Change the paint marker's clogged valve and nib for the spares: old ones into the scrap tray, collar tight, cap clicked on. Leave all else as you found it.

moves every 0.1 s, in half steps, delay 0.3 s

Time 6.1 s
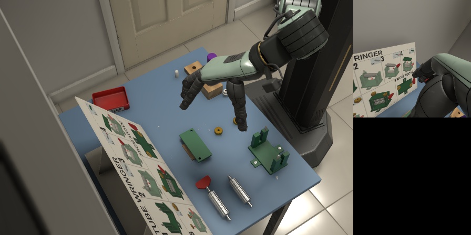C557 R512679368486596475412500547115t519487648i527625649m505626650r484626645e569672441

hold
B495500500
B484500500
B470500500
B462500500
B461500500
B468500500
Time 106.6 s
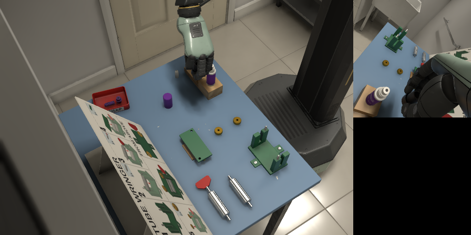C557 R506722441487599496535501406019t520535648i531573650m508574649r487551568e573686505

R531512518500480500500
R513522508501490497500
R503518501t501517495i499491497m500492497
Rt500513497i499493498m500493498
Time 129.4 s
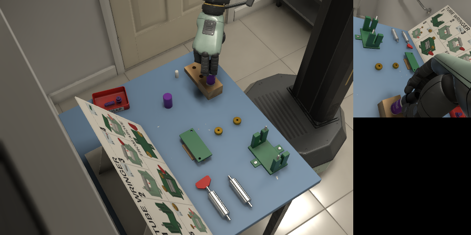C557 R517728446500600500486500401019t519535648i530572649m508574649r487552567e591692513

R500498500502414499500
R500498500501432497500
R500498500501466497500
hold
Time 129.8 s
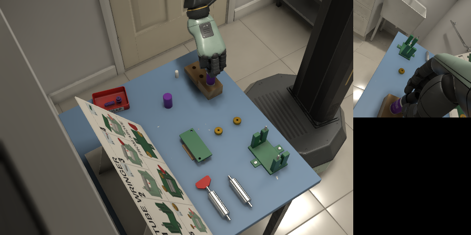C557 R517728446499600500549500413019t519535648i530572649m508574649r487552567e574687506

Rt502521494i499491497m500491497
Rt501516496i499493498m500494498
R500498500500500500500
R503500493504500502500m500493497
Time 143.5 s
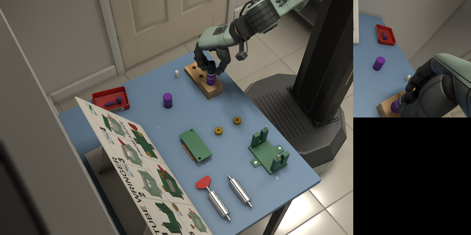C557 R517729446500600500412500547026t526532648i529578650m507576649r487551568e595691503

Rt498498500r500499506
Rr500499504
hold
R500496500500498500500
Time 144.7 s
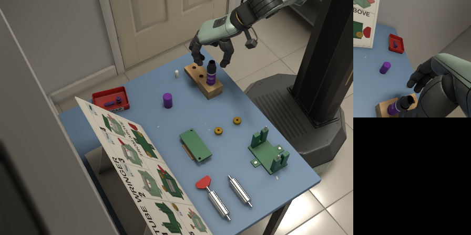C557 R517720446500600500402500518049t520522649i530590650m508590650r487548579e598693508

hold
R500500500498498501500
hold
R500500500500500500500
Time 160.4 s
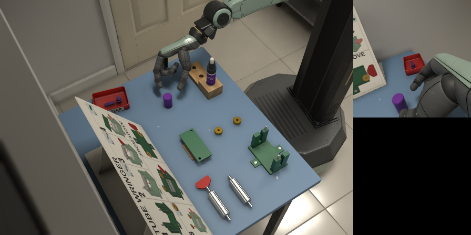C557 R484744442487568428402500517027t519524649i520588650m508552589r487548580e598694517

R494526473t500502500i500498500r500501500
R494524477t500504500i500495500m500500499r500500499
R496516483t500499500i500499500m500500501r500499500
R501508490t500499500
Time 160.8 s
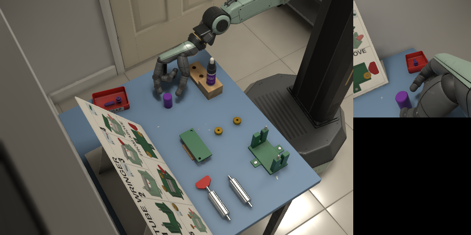C557 R483748438487568428402500517023t520527648i520585650m508552589r487549579e595693515

Rr500500501
Ri499501500
hold
Rt500501500i500498500
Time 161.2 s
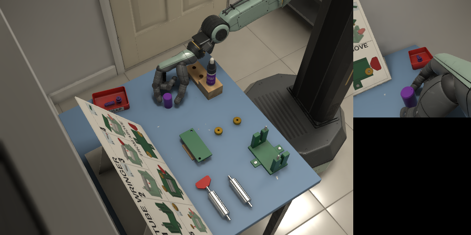C557 R482752433487568428402500517022t519527648i520585650m508552590r487548579e592692513

Rt500504500i500495500
R500500500500498500500
Rt500504500i501495500
Rt500503500i501495500
Rt500503500i501495500
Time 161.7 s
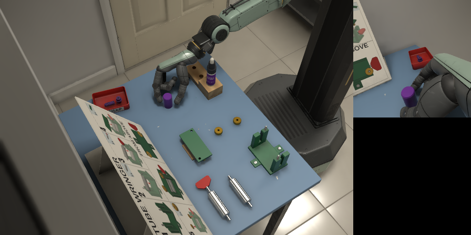C557 R482752434488568428401500517018t520530648i520582650m508552590r487548580e592692513

Rt500503500i500495500
Ri500495499
Rt501515496i502485495m500500497r500500497
Rt502526491i504475490m500500496r500500496
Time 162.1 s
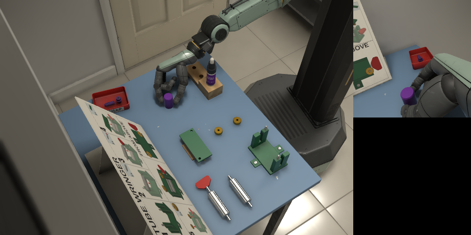C557 R482752434488568428401500517013t520532649i521578650m508552590r487548580e592692513

Rt503530490i505473489m500500496
Rt503530490i505472489m500500496r500500497
Rm500500496r500500497
Rm500500496r500500497
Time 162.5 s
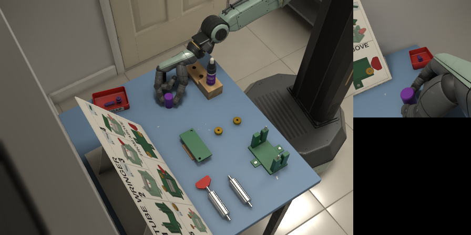C557 R482752434488568428401500517010t520534648i521575650m508552586r487549576e592692513

Rm500500496r500501497
R500496500m500500496r500501497
R500480500500502500500
R503462501500506500500m500501497r500501497
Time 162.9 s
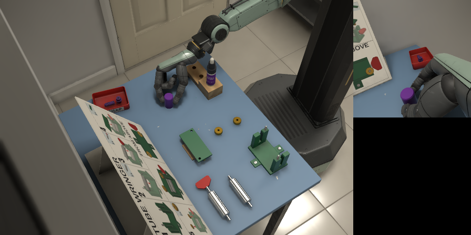C557 R482752434488568428401500517010t519534648i521574650m508552581r487549573e592692513

R511446502500512500500
R519436504502518499500
R525432505499524498500m500501499r500501498
R530436509499528498500
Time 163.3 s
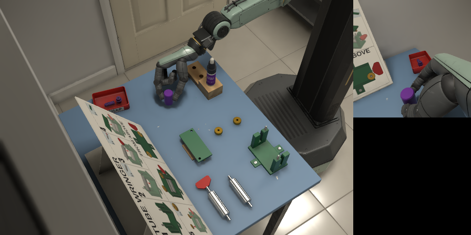C557 R483746434485568428402500520011t519534648i521574650m508553577r487550569e594693514

R534438508500532500500
R542434508500536500500
R550432510499540498500
R557434513499544498500
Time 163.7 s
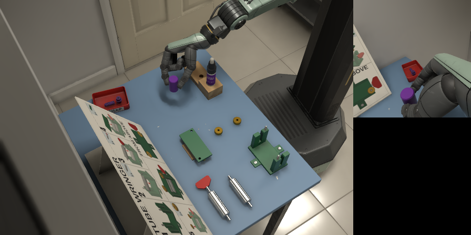C557 R489729436470568434409500542011t519534648i521574650m508554576r487551567e603694517

R563440515500544500500
R570446518500542500500
R574456520501540497500
R574472520501534497500
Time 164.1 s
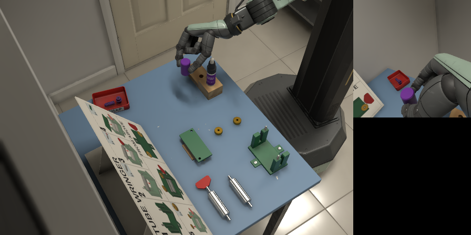C557 R499716440452568444425501566011t519534648i521574650m508554576r487551567e606694518

R567490518501526497500
R544512512501514497500
R518526505502506499500
R503522501
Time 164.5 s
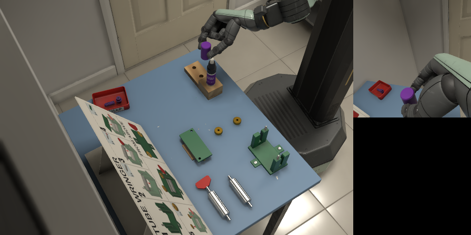C557 R516707446438568461448502586011t519534648i521574650m508554576r487551567e607694517

hold
R502502499
R502500499499500498500
hold
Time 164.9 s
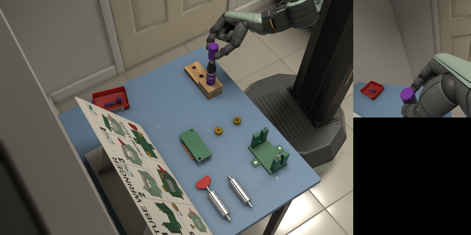C557 R518711447436568463451501587011t519534648i521574650m508554576r487551567e608694518

R498500501
R497506502
R495510503
R498516504
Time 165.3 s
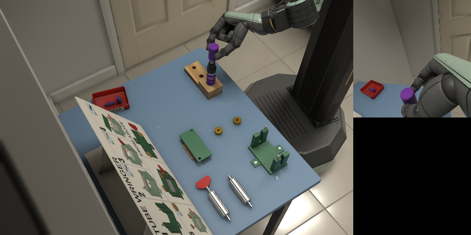C557 R518711446437568463451502587011t519534648i521574650m508554576r487551567e608694518

R501522502
R500524500
R500524500
R500522500
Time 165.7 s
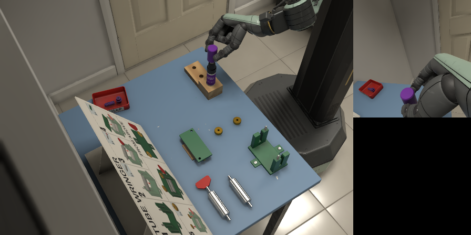C557 R518714447437568463451502587011t519534648i521574650m508554576r487551567e608694519

R500520500
R500516500t504530489i504473489
R501514502
R501512502
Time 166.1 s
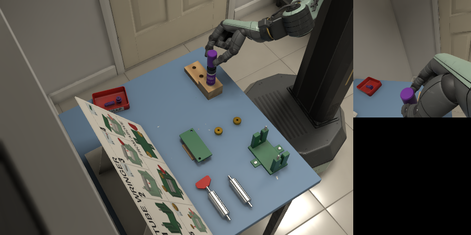C557 R517719447437568463451502587011t519534648i521574650m508554576r487551567e608694519

R500512500
R500510500
R500512500
R500514500
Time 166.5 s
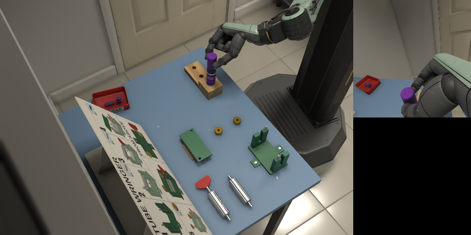C557 R517722447437568463451502587011t520534648i521575650m508554576r487551567e609694520

R500516500
hold
hold
R499504498
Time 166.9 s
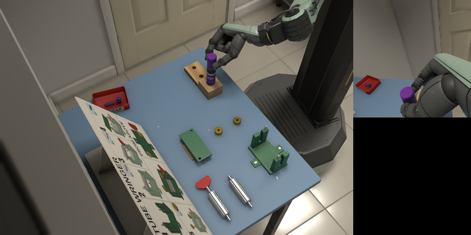C557 R518723447436567462451502587011t522534648i521575649m508554576r487551567e609694520

R499496498
R499496498
hold
hold
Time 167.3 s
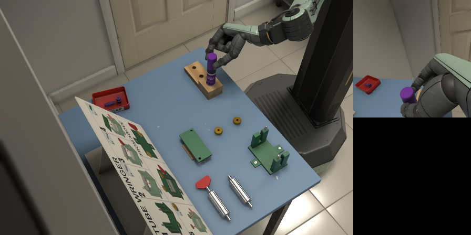C557 R518722447437568463451502587011t521534648i521575650m508554576r487551567e609694520

hold
hold
Rt501520494i503482494
Rt500505499i500496499
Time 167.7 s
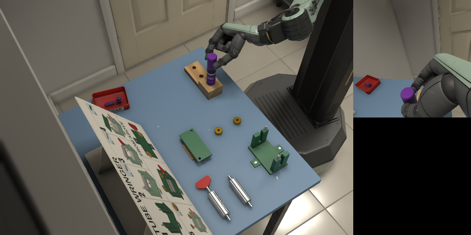C557 R518722447437568463451502587011t520535648i521575650m508554576r487551567e609695520

Rt500499500i499500500
Ri500500499
Rt501500500i500500499
Rt501500500
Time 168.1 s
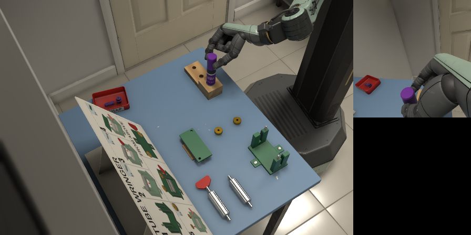C557 R518722447437568463451502587013t519533648i521577650m508554576r487551567e609694520

Rt500497499i499503500
Rt500493500i499508501m500498504r500498505
Rt500493500i499509500m500499504r500497507
Rt500496500i499506500m500499509r500497508
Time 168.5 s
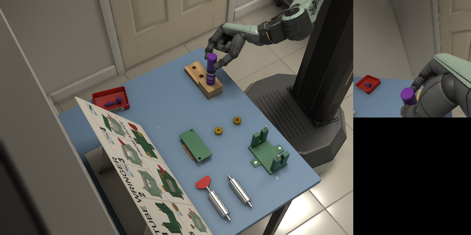C557 R518722447437568463451502587015t520532648i521578649m508554576r487551567e609694520

Rt500499500i500502500r500499507
Rm500500507r500500505
R501496502m500499504
R509484506m500500503
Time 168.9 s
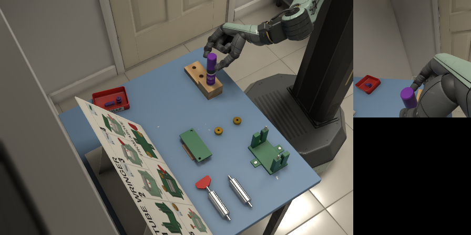C557 R518722447437568463451502587025t520525648i519587650m508552585r487548576e609694520

R519470511r500500501
R531456518
R539444522
R540438524
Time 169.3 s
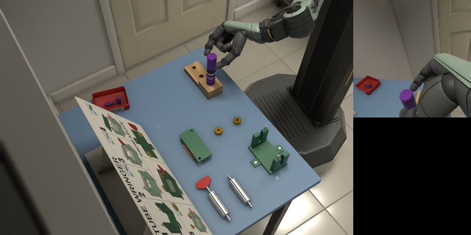C557 R520718448437568463451502587025t520525648i520587650m508552589r487548579e609695522

R539440522
R532450519
R523464513
R511482505
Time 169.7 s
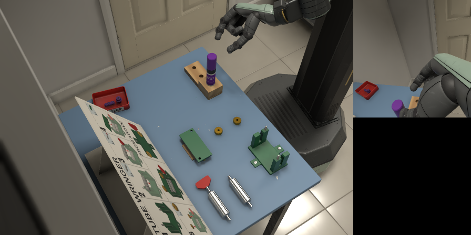C557 R529705454437568462451502587025t520525648i520587650m508552589r487548580e611694526

hold
hold
hold
hold
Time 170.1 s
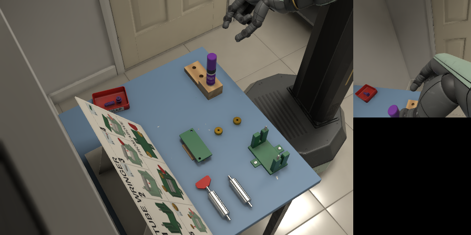C557 R532700455437568463451502587025t520525648i520587650m508552589r487548580e612694527

hold
hold
hold
hold
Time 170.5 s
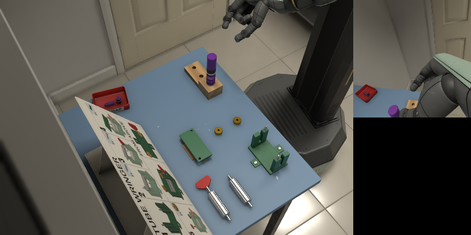C557 R532700455437568463451502587025t520525648i520587650m508552589r487548580e612694527

hold
hold
hold
hold
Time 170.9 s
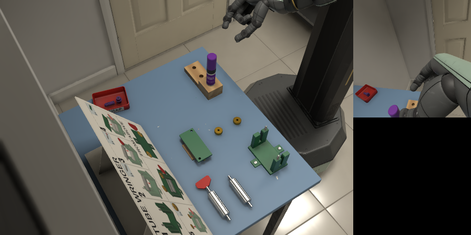C557 R532700455437568463451502587025t520525648i520587650m508552589r487548580e612694527

done
